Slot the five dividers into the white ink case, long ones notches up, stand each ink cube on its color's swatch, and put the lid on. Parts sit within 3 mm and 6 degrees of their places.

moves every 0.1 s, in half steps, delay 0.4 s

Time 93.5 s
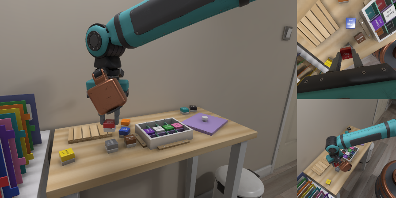C516 R474552371499600499600501507032

R601514581501464497500
R582524565502476499500
R561530547502486499500
R535530526
R516530511
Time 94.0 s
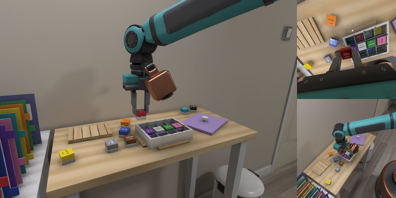C516 R496552390500600499592501538032

R505522504
R502514499
R502506499
hold
hold
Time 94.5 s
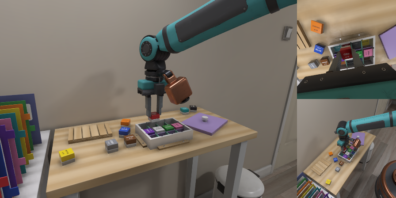C516 R504558396500600500590500544032

R502510499
R502522499
R502534499
R502536499
R502532499
R502526499
